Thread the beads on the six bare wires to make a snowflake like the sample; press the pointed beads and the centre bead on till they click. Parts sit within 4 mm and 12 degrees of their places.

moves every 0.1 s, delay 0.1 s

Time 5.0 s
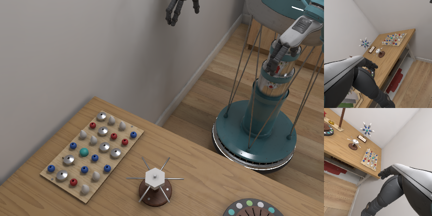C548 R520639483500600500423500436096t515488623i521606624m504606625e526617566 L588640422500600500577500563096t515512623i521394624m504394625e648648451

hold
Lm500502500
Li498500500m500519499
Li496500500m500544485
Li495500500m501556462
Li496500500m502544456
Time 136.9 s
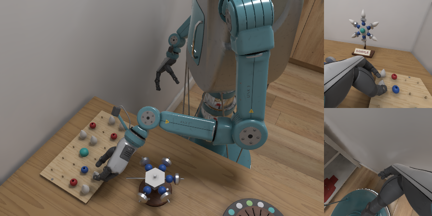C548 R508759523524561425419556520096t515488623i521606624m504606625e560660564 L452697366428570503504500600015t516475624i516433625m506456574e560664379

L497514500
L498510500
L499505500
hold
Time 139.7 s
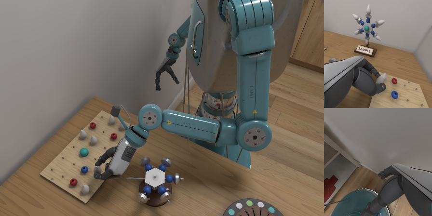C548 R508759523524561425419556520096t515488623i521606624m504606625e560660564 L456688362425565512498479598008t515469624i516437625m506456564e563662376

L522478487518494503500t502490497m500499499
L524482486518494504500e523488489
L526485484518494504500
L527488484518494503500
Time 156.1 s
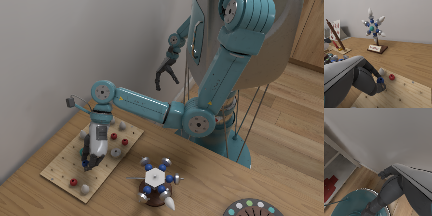C548 R508759523524561425419556520096t515488623i521606624m504606625e560660564 L445692369457590490464494593007t515469624i515438625m506456564e527663388

L508492492511510487500
L508493492510511487500
L508494492510511487500e495491482
L509495491511510487500
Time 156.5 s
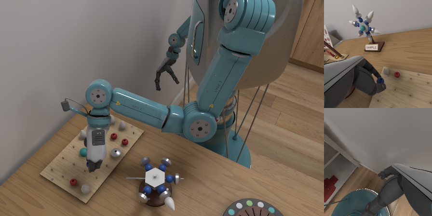C548 R508759523524561425419556520096t515488623i521606624m504606625e560660564 L449689367475596509477485596008t515469624i515438625m506455563e525660382

L509496491511510487500
L508496493509510489500
L506497494508509490500e497482472
L507498493509509489500e497473461
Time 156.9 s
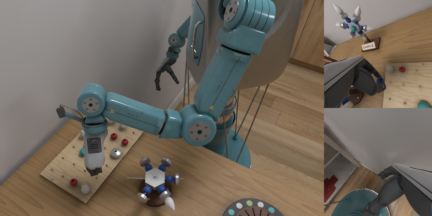C548 R508759523524561425419556520096t515488623i521606624m504606625e560660564 L453688364494597525488474596008t515469624i515438625m506455563e523655374

L510498491510509487500e497472465
L510499492511510487500e495476474
L509499492511510487500e494478480
L509500492511510487500e493480485
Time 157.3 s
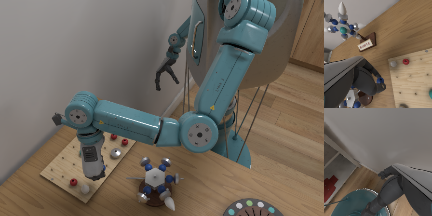C548 R508759523524561425419556520096t515488623i521606624m504606625e560660564 L458687361517591538495462592008t515469624i515438625m506455563e520644361

L509500492510511488500e492482489
L509501493510511488500e491484492
L509501493511510487500e489484494
L510502493511510487500e488485497
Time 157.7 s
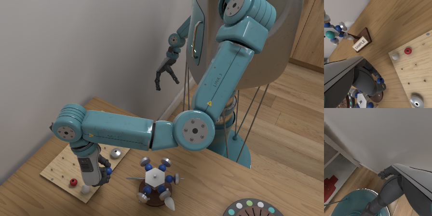C548 R508759523524561425419556520096t515488623i521606624m504606625e560660564 L463687358540578547500449586008t515469624i515438625m506455563e516637358

L510503493510510487500e487487499
L509505495510511488500e485487501
L508506495510511488500e483487504
L507506496509509489500e482490508
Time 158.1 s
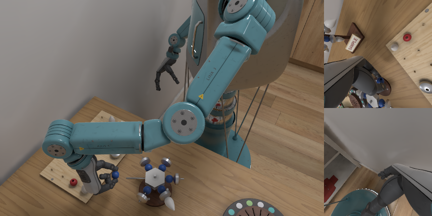C548 R508759523524561425419556520096t515488623i521606624m504606625e560660564 L467688356559564549502437578008t515469624i515438625m506455563e512632358

L505507497507507491500
L503505499504504495500
L501502500502502498500
hold
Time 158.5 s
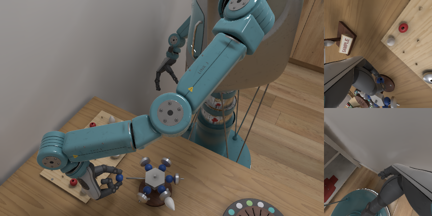C548 R508759523524561425419556520096t515488623i521606624m504606625e560660564 L469690355570552549501430572008t515469624i515438625m506455563e505629362

hold
hold
hold
L502501500500498499500
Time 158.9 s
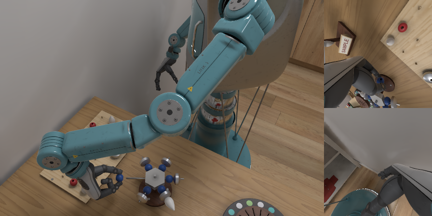C548 R508759523524561425419556520096t515488623i521606624m504606625e560660564 L469690355570552549501430572008t515469624i515438625m506455563e505629362

L504501500500497497500
L504501500
L504500500
L505500500
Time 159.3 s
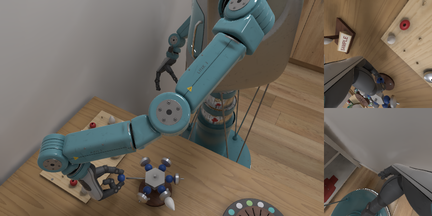C548 R508759523524561425419556520096t515488623i521606624m504606625e560660564 L471690355570550551498430572008t515469624i515438625m506455563e505630362

L507500500
L509500500
L512500500e514498487
L514499500e515495485
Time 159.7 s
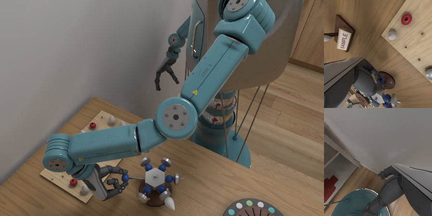C548 R508759523524561425419556520096t515488623i521606624m504606625e560660564 L475690355570550551498430572007t515469624i515438625m506455563e510630358

L515499500e515494485
L514500500e514495488
L512499500e512497491
L507499500e507498495
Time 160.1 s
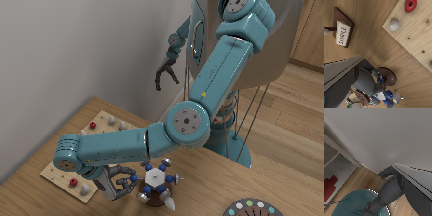C548 R508759523524561425419556520096t515488623i521606624m504606625e560660564 L480690355570550551498430572007t516469624i515438625m506455563e516628353

hold
hold
hold
Lt500494499i501506499
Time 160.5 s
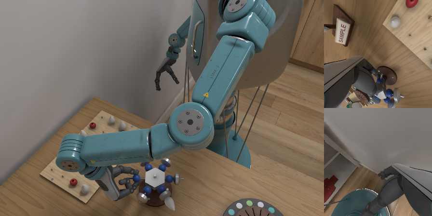C548 R508759523524561425419556520096t515488623i521606624m504606625e560660564 L481690355570550551498430572007t516469624i515438625m506455563e517628352

L499499499t501500500i500501500
Lt500501500i500499500e498495498
L499499499t500502500i500499500
L499498498t500502500i500498500
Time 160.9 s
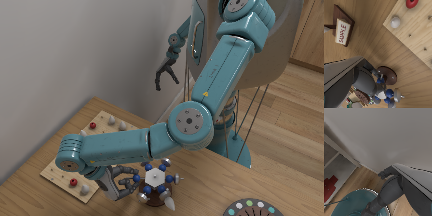C548 R508759523524561425419556520096t515488623i521606624m504606625e560660564 L481690355570550551498430572010t516470624i515436626m506455563e516627352

L499498498t500503500i500498500e498494498
L497495496501500501500t500505500i500495500m500500502e498491497
L496492494502501503500m500501507e500490495
L497490495504503506500t499503500i500498500m500500506e506492492
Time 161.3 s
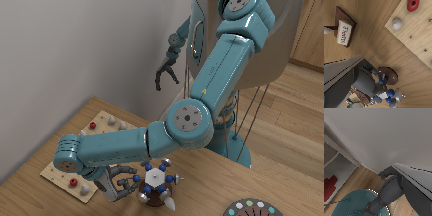C548 R508759523524561425419556520096t515488623i521606624m504606625e560660564 L480688353570550551499429571016t516475624i515431626m506456565e515624350

L497489498507506509500m500501504
L496488501509507512500m500500502
L496487504510508513500m500500502
L496488506511508513500m500500502
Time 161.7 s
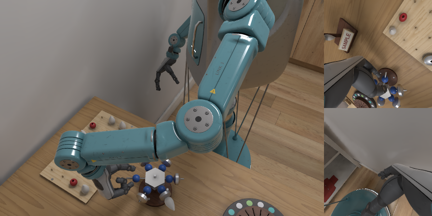C548 R508759523524561425419556520096t515488623i521606624m504606625e560660564 L478683353567554551515423562017t515476624i515431626m506457570e520621347

L494490508511509514500m500500502
L494493510511509514500m500500502
L494496512511508514500m500500502
L493498512511508514500m500500502
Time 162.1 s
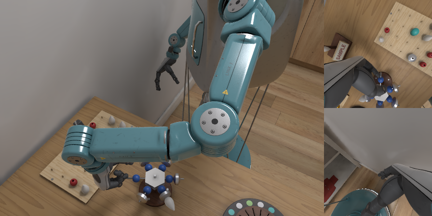C548 R508759523524561425419556520096t515488623i521606624m504606625e560660564 L475680358561560552541420544017t515476624i515431626m507457572e528619342

L493500512511508514500m500500502
L494502512511508514500
L495503512511508514500
L495504512511508514500
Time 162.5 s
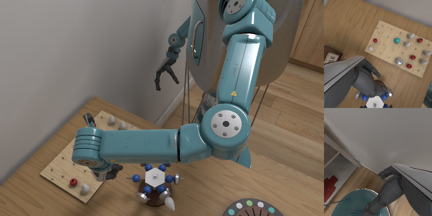C548 R508759523524561425419556520096t515488623i521606624m504606625e560660564 L473680362556563554559424527017t515476624i515431626m507457574e531618341

L494505512511508513500
L494505512511508513500
L495506511511508514500
L496507511511508514500
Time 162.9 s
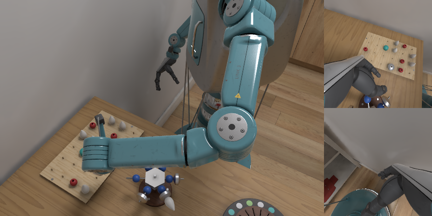C548 R508759523524561425419556520096t515488623i521606624m504606625e560660564 L470683368550564558577437504017t515476624i515431626m507457574e535621341

L496507511511508514500
L495508511511508514500
L495509510511509514500
L496509510511509514500
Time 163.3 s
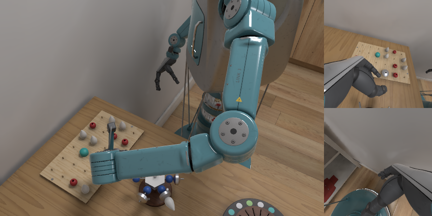C548 R508759523524561425419556520096t515488623i521606624m504606625e560660564 L468686373544564563588455484017t515476624i515431626m507457574e537625342

L496510510511508514500
L496510509511508514500
L497511507510508514500
L498513506510509514500
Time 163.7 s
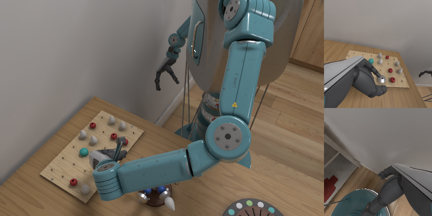C548 R508759523524561425419556520096t515488623i521606624m504606625e560660564 L466690377540562567592474470017t515476624i515431626m507457574e536631346

L498513505510508514500
L498511503509507512500
L500510501507506509500
L500506500504504505500
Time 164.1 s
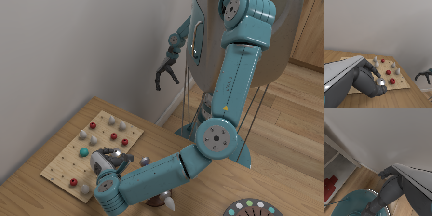C548 R508759523524561425419556520096t515488623i521606624m504606625e560660564 L465695379536559572590498456017t515476624i515431626m507457574e530640353

L500502500
hold
hold
hold
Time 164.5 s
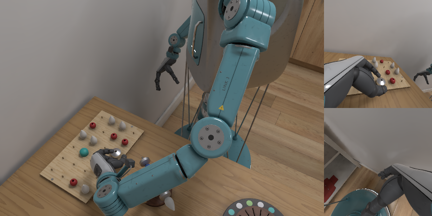C548 R508759523524561425419556520096t515488623i521606624m504606625e560660564 L465696379536559572589500455017t515476624i515431626m507457574e529641354

L497501504t500504500i500496499
L494503508t500505500i500495499
L492506510
L492509511
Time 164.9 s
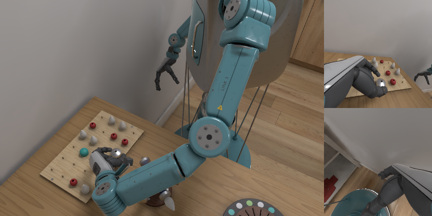C548 R508759523524561425419556520096t515488623i521606624m504606625e560660564 L464697381536559572589500455022t515479624i515428625m507457574e528641355

L495512510
L499514508
L501513505
L501511503
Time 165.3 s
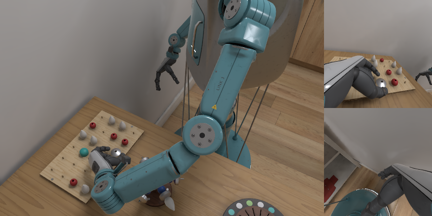C548 R508759523524561425419556520096t515488623i521606624m504606625e560660564 L462702385536559572589500455024t515480624i515426625m507457574e524644359

L500506501
L500502501
hold
hold
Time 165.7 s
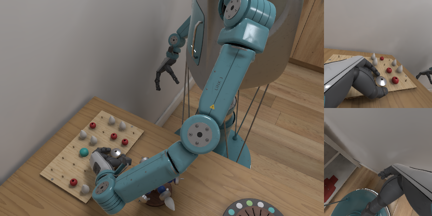C548 R508759523524561425419556520096t515488623i521606624m504606625e560660564 L462704385536559572589500455024t515480624i515426625m507457574e523645360

Lt500496500i500501500
Lt500493500i500504500
hold
Lt500495500
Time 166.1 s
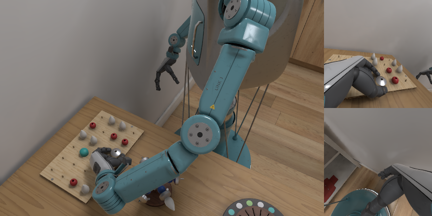C548 R508759523524561425419556520096t515488623i521606624m504606625e560660564 L463704385536559572589500455018t515475625i515429625m507457574e524645360

Lt500501500i500504500
Lt500499499i500500501
Lt500494498i500504499m500500499
Lt501488497i501508498m500500497
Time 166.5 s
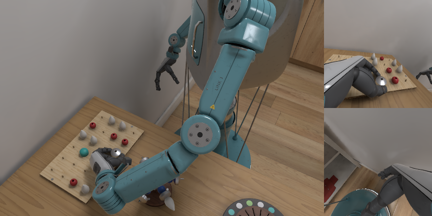C548 R508759523524561425419556520096t515488623i521606624m504606625e560660564 L463704385536559572589500455018t515475624i515429626m507457574e524645360

Lt501488497i501511497
L500499500t501489498m500500497
L500497500m500500497
L500495499m500500497
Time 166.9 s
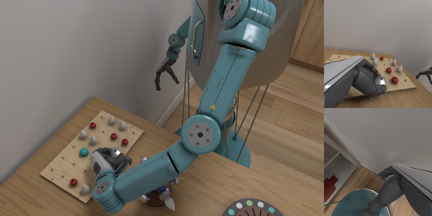C548 R508759523524561425419556520096t515488623i521606624m504606625e560660564 L463704385536559572589500455014t515473624i515431625m507457571e524645360

L500493500m500500497
L500490500499499499500
L500488499499498498500m500500497
L500488499497497494500
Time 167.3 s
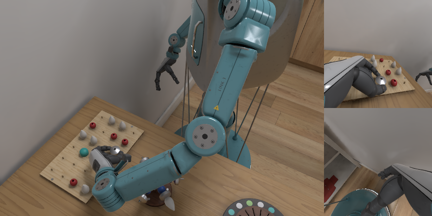C548 R508759523524561425419556520096t515488623i521606624m504606625e560660564 L463699385536559572590498456014t515473624i515431625m507456567e527643357

L500489498495495490500
L500489496493493487500m500500497
L501489494493492486500
L501489492492492485500
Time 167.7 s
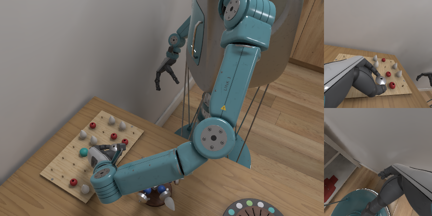C548 R508759523524561425419556520096t515488623i521606624m504606625e560660564 L463695384540559570592479466014t515473624i515431625m507456564e531638351

L501490490492492485500m500499499
L502491489492492484500
L502493489492492484500
L502494488492492485500
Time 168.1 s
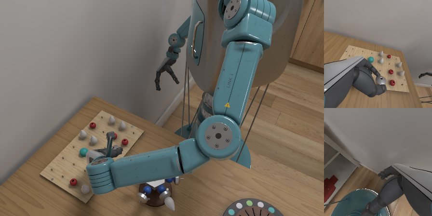C548 R508759523524561425419556520096t515488623i521606624m504606625e560660564 L464691379545558568587455481015t515473624i515431625m507456563e531632347

L502495488492492485500
L502495487492492485500
L502495487492492484500
L502496487491492484500
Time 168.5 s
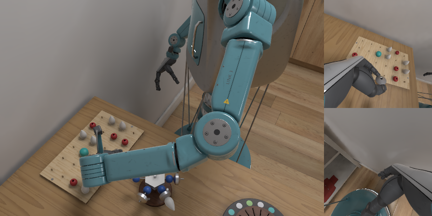C548 R508759523524561425419556520096t515488623i521606624m504606625e560660564 L465689373550555567576435498015t515473624i515431625m507455563e529628346

L502497487491492485500
L503498487492492485500
L503499486492493485500
L502499486492493485500
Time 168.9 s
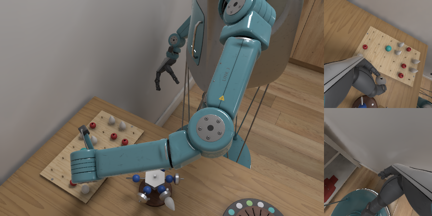C548 R508759523524561425419556520096t515488623i521606624m504606625e560660564 L466688368553552566561422513015t515473624i515431625m507455563e526626346

L502499487492492484500
L503499487492492484500
L503500487492492485500
L504501487491492485500
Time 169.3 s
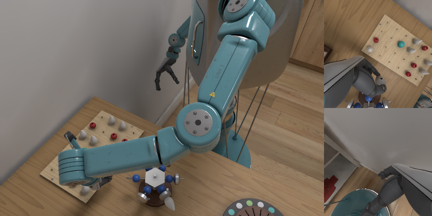C548 R508759523524561425419556520096t515488623i521606624m504606625e560660564 L467687362557548567539413529015t515473624i515431625m507455563e520625349

L504502487491493485500
L503504487492493485500
L503505488493493485500
L504506491493494487500
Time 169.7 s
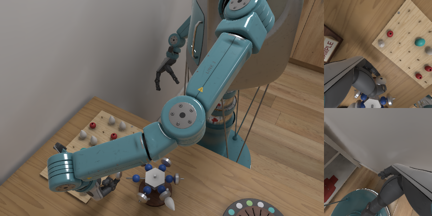C548 R508759523524561425419556520096t515488623i521606624m504606625e560660564 L469688356559542568512411545015t515473624i515431625m507455563e509624355

L504506495494495490500
L502504497496497494500
hold
hold
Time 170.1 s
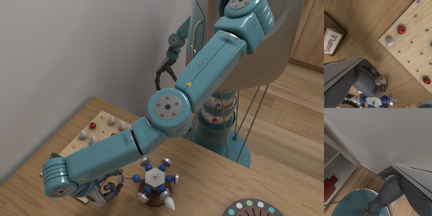C548 R508759523524561425419556520096t515488623i521606624m504606625e560660564 L470690355560540569501413550015t515473624i515431625m507455563e505624359

hold
hold
hold
L502500501500502501500
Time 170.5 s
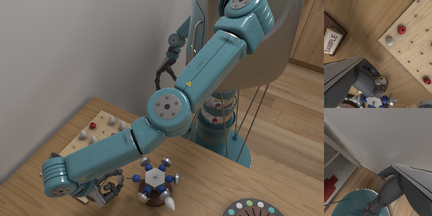C548 R508759523524561425419556520096t515488623i521606624m504606625e560660564 L470690355560541569501414550015t515473624i515431625m507455563e505624359

L503499501500503502500
L504499501
L504500500
L505500500
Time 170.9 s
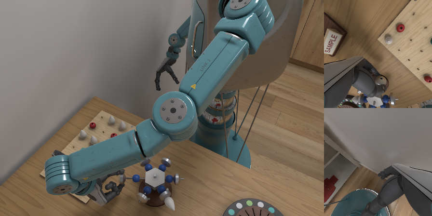C548 R508759523524561425419556520096t515488623i521606624m504606625e560660564 L471690355561542567504414550015t515473624i515431625m507455563e508625356

L507500500
L509500500
L511500500e513497489
L514500500
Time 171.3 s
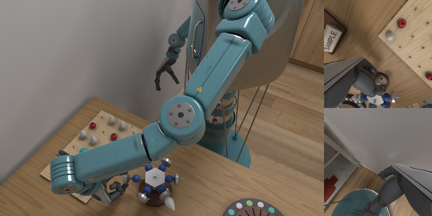C548 R508759523524561425419556520096t515488623i521606624m504606625e560660564 L474690355561542567504414550015t515473624i515431625m507455563e512625354

L514499499
L509499499
L503500500
hold
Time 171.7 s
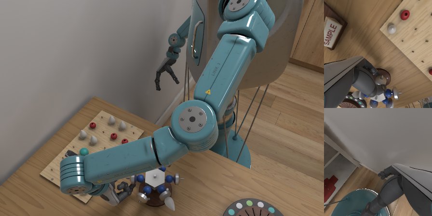C548 R508759523524561425419556520096t515488623i521606624m504606625e561660564 L479690355561542567504414550015t515473624i515431625m507455563e518624349

hold
L500500500500501500500
hold
Lt500495499i501506499
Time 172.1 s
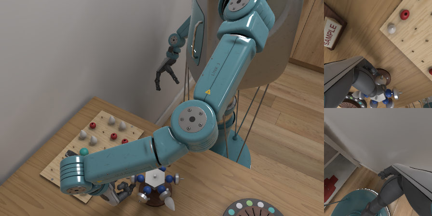C548 R508759523524561425419556520096t515488623i521606624m504606625e561660564 L479690355562542567504414550015t515473624i515431625m507455563e518624349

L499500500t500499500i500501500
L499499499t500501500i500499500
L499499499t500502500i500498500
L499499499t500502500i500498500
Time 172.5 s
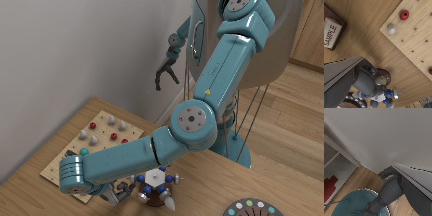C548 R508759523524561425419556520096t515488623i521606624m504606625e560660564 L479689354562542567504414550017t515474624i515429625m507455563e517624349

L499500499t500503500i500497500
L497498496t500503500m500500501
L493494492t500504500i500499500m500501505
L489492493499500503500m500500506
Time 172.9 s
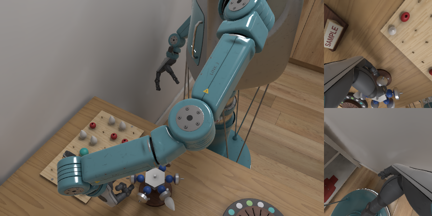C548 R508759523524561425419556520096t515488623i521606624m504606625e561660564 L477688353562542567504414550022t515477624i515426625m507456564e515623350

L488492503498500508500t500503500m500500506
L489492513496501513500m500500506
L490493520495501516500m500501505
L488494525495501518500i500499500
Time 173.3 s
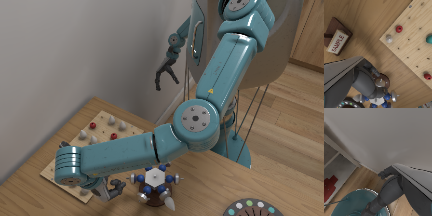C548 R508759523524561425419556520096t515488623i521606624m504606625e560660564 L472686356556553564517417554024t515480624i515427625m507456571e518622348

L488495527495501518500m499500502
L488496527495501519500
L489497526495501519500
L489498527495501519500
